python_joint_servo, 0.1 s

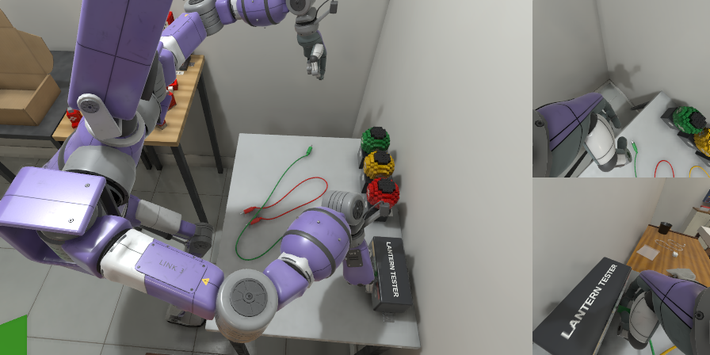R joints 113 23 -94 80 -127 94 -26, 636 -130 31, 34 19 -92, 6 -98 -18, 0, tips 12 38 104, 19 58 108, 6 45 63, -10 43 56. L joints 114 78 -67 94 -84 88 -84, 508 371 203, 8 -73 -68, -31 -67 68, 9, tips 18 -30 106, 18 -64 108, 6 -43 74, -10 -40 66. Torso joints 343. Base. Camera 430 -422 823, -6 58 -81, 100 8 -2
right.servo_j([1.965, 0.402, -1.646, 1.392, -2.223, 1.637, -0.450])
right.gripper.move(0.000)
right.move_thumb(0.012, 0.038, 0.104)
right.move_index(0.019, 0.058, 0.108)
right.move_middle(0.006, 0.045, 0.063)
right.move_ring(-0.010, 0.043, 0.056)
left.servo_j([1.994, 1.363, -1.167, 1.644, -1.474, 1.544, -1.462])
left.gripper.move(0.009)
left.move_thumb(0.018, -0.030, 0.106)
left.move_index(0.018, -0.064, 0.108)
left.move_middle(0.006, -0.043, 0.074)
left.move_ring(-0.010, -0.040, 0.066)
torso.move(0.343)
base.move(0.000, 0.000, 0.000)

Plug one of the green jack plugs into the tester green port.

right.servo_j([1.965, 0.399, -1.644, 1.389, -2.223, 1.639, -0.451])
right.move_thumb(0.013, 0.037, 0.104)
right.move_index(0.018, 0.059, 0.108)
right.move_ring(-0.010, 0.042, 0.056)
left.gripper.move(0.010)
left.move_thumb(0.018, -0.029, 0.107)
left.move_index(0.018, -0.064, 0.107)
left.move_ring(-0.010, -0.040, 0.067)
